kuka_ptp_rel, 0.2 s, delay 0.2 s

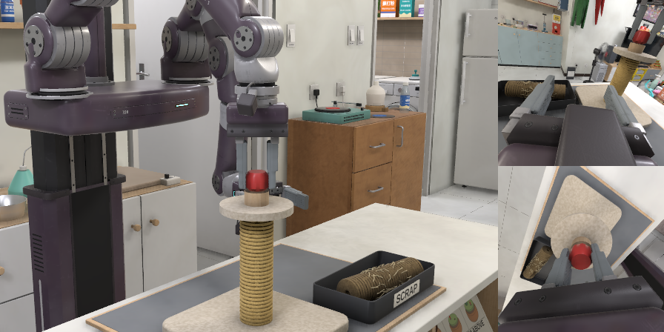R joints -1 45 13 74 0 48 -127, 553 -183 273, 0 0 -100, -79 -61 -1, 36. L joints -23 55 74 61 -1 -100 0, 466 16 175, 92 -40 -1, -40 -92 1, 90. Torso joints 833. Base. Camera 1158 -997 508, -59 78 -20, 79 61 0

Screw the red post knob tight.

R: PTP_REL {A1 0.03, A2 -0.06, A3 0.18, A4 -0.12, A5 0.06, A6 0.00, A7 23.95}
R: GRIP(0.4)
